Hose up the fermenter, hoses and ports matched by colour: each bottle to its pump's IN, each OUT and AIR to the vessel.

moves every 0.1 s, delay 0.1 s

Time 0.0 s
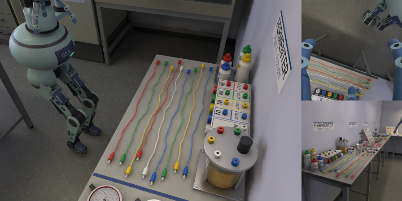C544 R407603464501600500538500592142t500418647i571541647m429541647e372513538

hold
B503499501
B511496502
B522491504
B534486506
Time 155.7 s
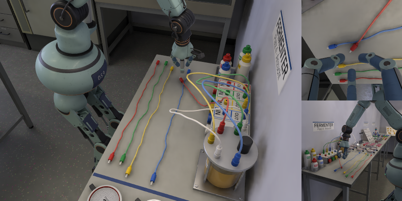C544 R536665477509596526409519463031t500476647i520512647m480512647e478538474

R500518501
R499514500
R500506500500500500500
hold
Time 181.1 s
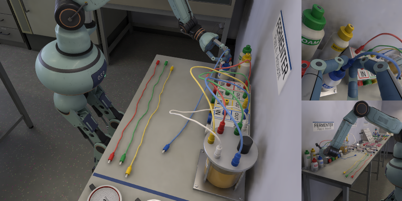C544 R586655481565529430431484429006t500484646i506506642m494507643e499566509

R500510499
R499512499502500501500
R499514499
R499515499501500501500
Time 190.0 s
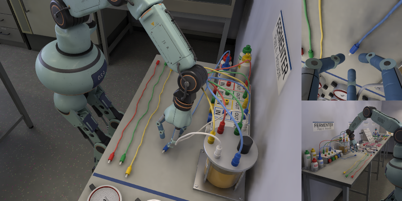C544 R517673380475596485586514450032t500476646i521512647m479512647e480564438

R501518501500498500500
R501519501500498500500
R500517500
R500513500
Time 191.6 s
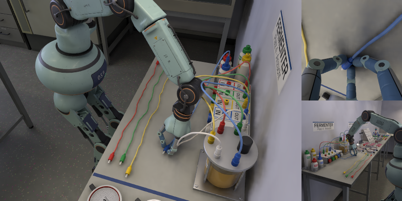C544 R518687380476596484587513452016t500480646i509505643m485507646e483573435

Rt500506498i500501501m507499497
Rt500511496i494497498m513495494
Rt500515493i489494494m518492489
R499511500501500500500t500514494m516492491
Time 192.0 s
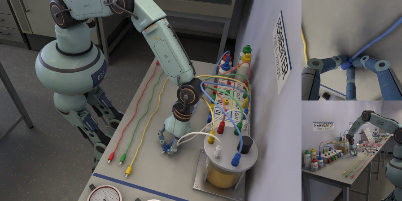C544 R517687380476596484587514452012t500480645i508505642m488505644e483573435

Rm514493492
Ri492493495
hold
R500509500t500516493i488491492m516491489
R500502500t500525486i479486482m526485479
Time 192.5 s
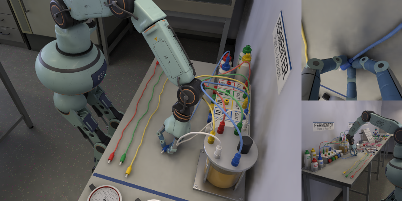C544 R517687380476596485587515452008t500481645i506505641m491505643e483573435

R500493500t500528484i476484479m529484475
R500478499i476484478
R501466498499501498500t500522488i481487485m522486482
R504467495495503495500t500519490i485488488m518488486
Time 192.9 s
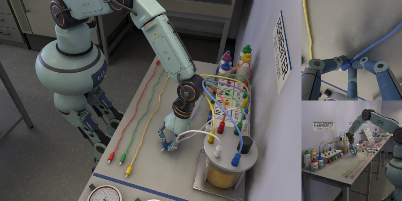C544 R517681380476596485587514453006t500483645i505506641m494506642e482570436

R508475491491506492500
R512483493489507489500
R515489497488506487500
R517493500489505486500
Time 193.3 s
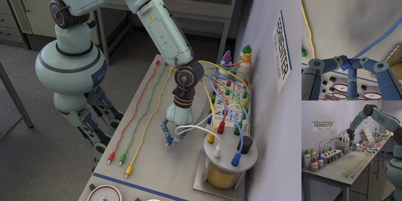C544 R521671377487596473583496445007t500483645i505506641m494506643e479560440

R518496502491505485500
R519497503493505483500
R520497503495505483500
R520497504496504482500
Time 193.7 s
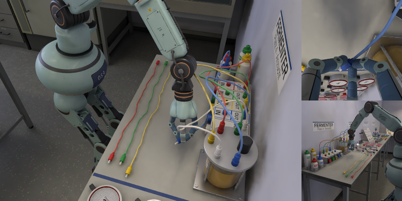C544 R530669377507592461574470441007t500482645i505506641m494506643e478554444

R520497505498503482500
R519496507500503482500
R519496507501503482500
R518496507502503482500
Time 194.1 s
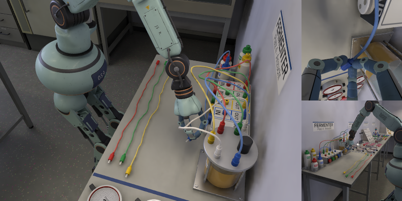C544 R539667379528586458560450438007t500482645i505506641m494506643e477552445

R518496506504502482500
R517496507505502482500
R516495508506501482500
R514494509507501482500
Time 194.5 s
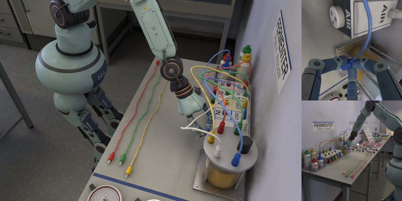C544 R548665382549578461543440433007t500482645i505506641m494505643e476551445

R513494509508501483500
R513494509509500484500
R513493509510499484500
R511492510511499485500
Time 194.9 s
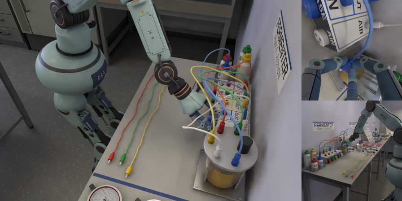C544 R554662386567568470527440425007t500482645i505506641m494505643e475551443

R509492510512498486500
R509492511512498486500
R508492511513498486500t500521489i483487487m520487484
R507491512513497487500t500519490i484488488m519488486
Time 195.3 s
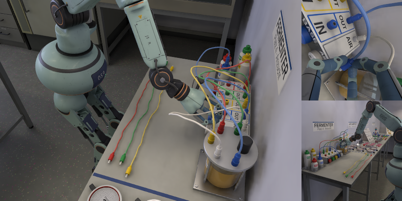C544 R559658391581556482517449416007t500482645i505506641m494505643e474553440

R506490512514496488500t500521489i483487487m520487484
R505491512514496488500t500520489i484488487m519487485
R503492513514495489500t500521489i483487486m520486484
R503492513515494490500
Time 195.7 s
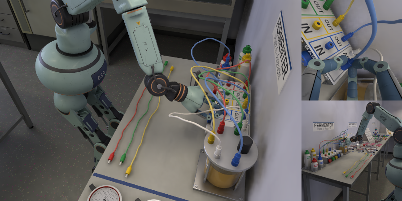C544 R561654397590543497514465407007t500483645i505506642m494506643e473556437

R504492514515494490500t500520490i484488488m519487486
R504495513514494491500m519487485
R506499513514493492500
R511506512510493494500i483488487
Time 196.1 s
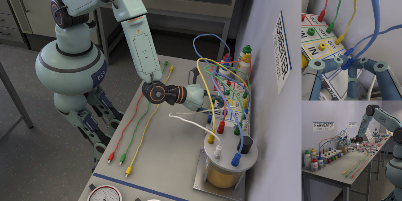C544 R563650403595529513519483403007t500483645i505506642m494506643e474560434

R516513510506495496500
R516514507503497498500t500521489m520487485
R513511504
R507506502
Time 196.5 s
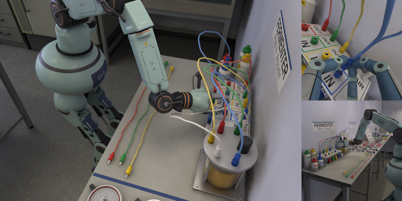C544 R570655407595523522525490404007t500483646i505506642m494506643e478569431

hold
hold
hold
hold
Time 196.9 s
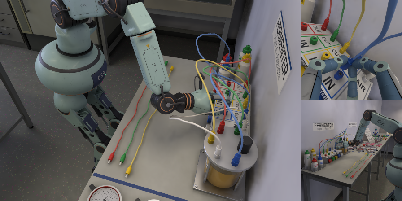C544 R571656407595523522524490404007t500483646i505506642m494506643e479571431

hold
hold
R500500499499500500500
R500501498498500499500
R500502498496499499500
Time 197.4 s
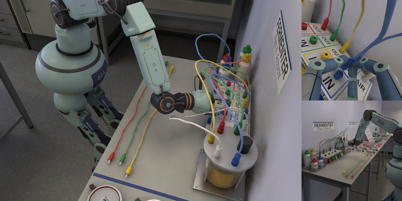C544 R571656407595523521524489404007t500483646i505506642m494506643e479571431

R501503498495499499500
R501503498495499499500
R501506499496499499500
R500509499498499499500
